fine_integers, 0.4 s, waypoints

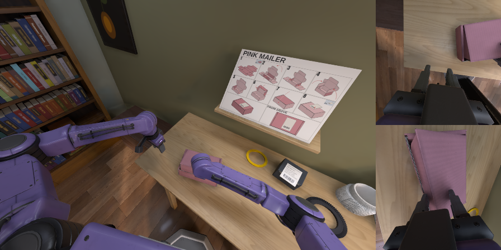R 453 11 111, 39 -4 -92, 92 -8 39, 52. L 474 250 205, 13 -6 -99, -41 -91 0, 41. Base. Camera 128 18 767, 68 16 -71, 22 -98 0
45296,1058,11059,20805,19074,3820,5163,47412,24968,20543,30339,-6593,2176,4051,0,0,0

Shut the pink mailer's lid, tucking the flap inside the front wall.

44565,1149,11001,23368,21262,-291,6042,47457,24964,20522,30338,-6593,2168,4051,-8,-2,2
